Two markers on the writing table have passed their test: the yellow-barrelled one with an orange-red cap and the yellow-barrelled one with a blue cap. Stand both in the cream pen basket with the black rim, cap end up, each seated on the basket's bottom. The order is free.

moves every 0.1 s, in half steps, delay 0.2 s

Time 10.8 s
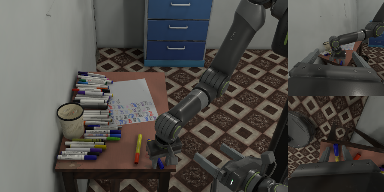C539 R519726438496599512405500468040e568671489 L548668403437507577575532558110e642664405

hold
hold
hold
hold
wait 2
R502496500
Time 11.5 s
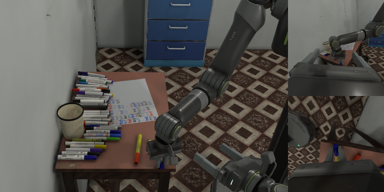C539 R519726438496599512405500468015e568671489 L548668403437507577575532558110e642664405

R502484500
R502470500
R504458503
R504448503
R502446502
R502452500
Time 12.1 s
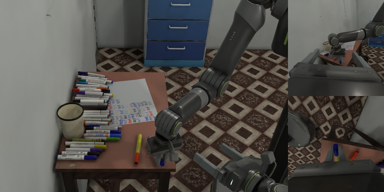C539 R519721438496599511405500468014e567671489 L548668403437507577575532558110e642664405

R502470500
hold
hold
hold
R498470502497506504500
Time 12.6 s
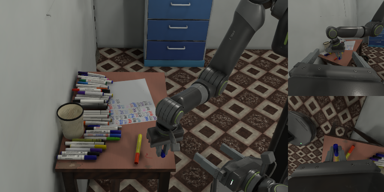C539 R519711438496599512405500468014e566670489 L548668403437507577575531558110e642664405

R491440502490512508500
R478426506480522518500
R467426511472534525500
R456428515468542526500
R447436520466542528500
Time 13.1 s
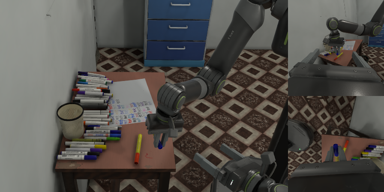C539 R515699438487599502403487481014e565670491 L548668403437507577575532558110e642664405

R441440520464542527500
R436442523462544525500
R431444528463544523500
R428450532463544523500
R423452535463544523500
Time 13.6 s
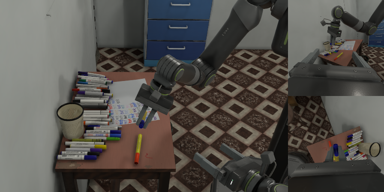C539 R499682444459589480411466530014e558671505 L548668403437507577575532558110e642663404

R421454537463544523500
R417458538463544523500
R414460541463544523500
R413462545463544523500
R411466547462544525500
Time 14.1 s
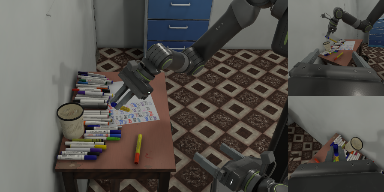C539 R476670454432569475441469574014e550668519 L548668404437507577575532558110e642663404

R408470548464544527500
R410474551465542530500
R412478551467538530500
R414484548472534529500
R422492543479526524500
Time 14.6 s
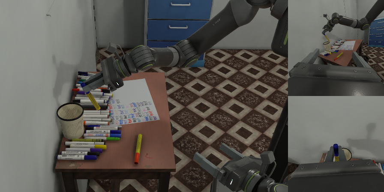C539 R450662467410543487481491598014e545664526 L548668404437507577575532558110e642663404

R433498539487516516500
R451502531494508507500
R467502520
R483502511
hold
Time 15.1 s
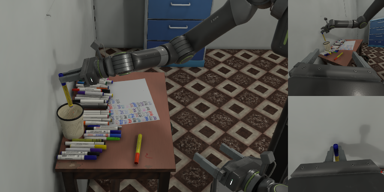C539 R431661477404527497499505600014e540659525 L548668404437507577575531558110e643664404

hold
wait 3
R506496499
hold
hold
hold
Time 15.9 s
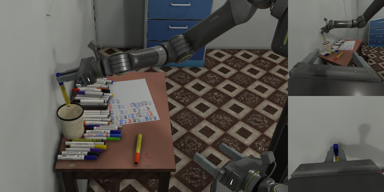C539 R429662478404527498499504600014e539658525 L548668403437507577575531558110e643664404

R500520498
R499544496500500502500
R499562496
R499572496
R500576498
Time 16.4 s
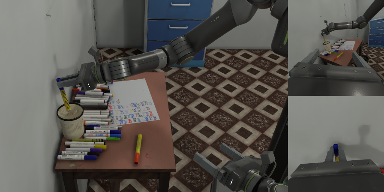C539 R429669477404527498499504600014e540659523 L548668404437507577575532558110e643664404

R504572499
R504562501
R504552501
R504542499
R504532499
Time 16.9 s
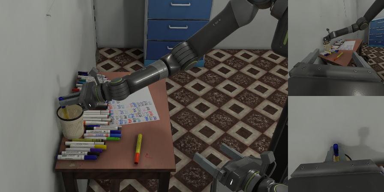C539 R428689477404527498499504600014e543661517 L548668404437507577575532558110e643664404

R506522501
R506512501500500500513
R504504501
hold
hold
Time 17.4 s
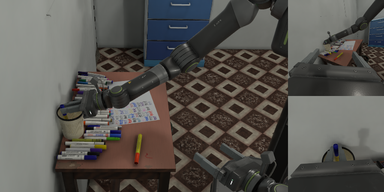C539 R428696476404526498499504600014e543660513 L548668404437507577575532558110e643664404

hold
R505492503
hold
hold
hold
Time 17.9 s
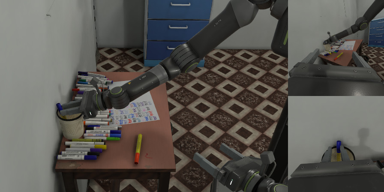C539 R428697476404527498499504600027e543660512 L548668404437507577575532558110e643664404

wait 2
R506492501
R505490503
hold
R504494501
hold
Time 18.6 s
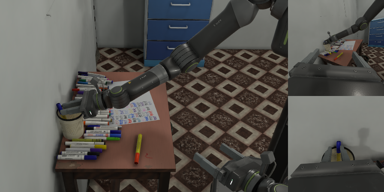C539 R428696477404527498499504600027e543661513 L548668403437507577575532558110e643664404

hold
R514484501
R522468503
R534454503
R545444499
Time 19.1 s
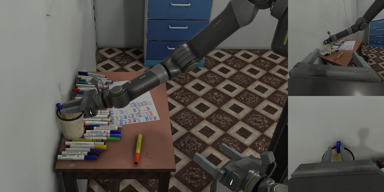C539 R429695476404527498499504600027e543661514 L548668403437507577575531558110e643664404

R558446486506494493500
R571456472511484486500
R578472461517474475500
R577488453525466468505
R578496449530462465500
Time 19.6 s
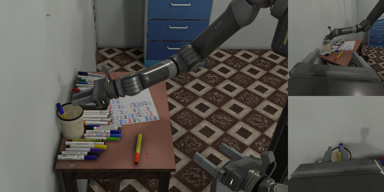C539 R442683474406532493493501600027e550668525 L548668404437507577575532558110e643664404

R578504449532460466508
R576508450533460468500
R573514452535460469512
R573518454535460469500
R570520457535460469500
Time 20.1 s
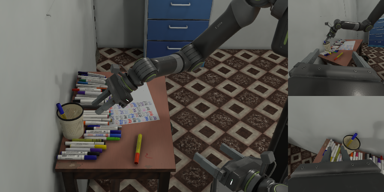C539 R463683461426563477457481588036e551669526 L548668404437507577575532558110e642663404

R568522459535462469500
R565526463535462469500
R562530466536462467500
R557532471536462467500
R554534475536464467500
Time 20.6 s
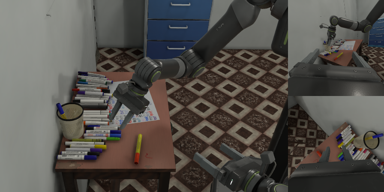C539 R482689449457588480422474557039e550667513 L548668404437507577575532558110e642663404

R551538480534464466500
R544544485532466466500
R537548491529472469500
R526544495519480479500
R515536499508490489500
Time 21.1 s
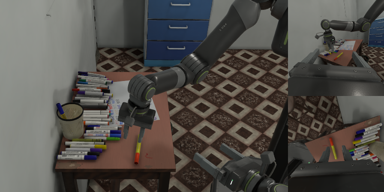C539 R495700443491600503402491519039e549660494 L548668403437507577575531558110e642664405

R508518502503496496500
R504504503
hold
hold
hold
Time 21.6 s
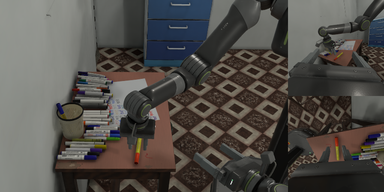C539 R499709442501599512400500509039e549657489 L548668403437507577575532558110e643664405

hold
R502500500
hold
R502498500
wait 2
R502516502
R501536504500502500500
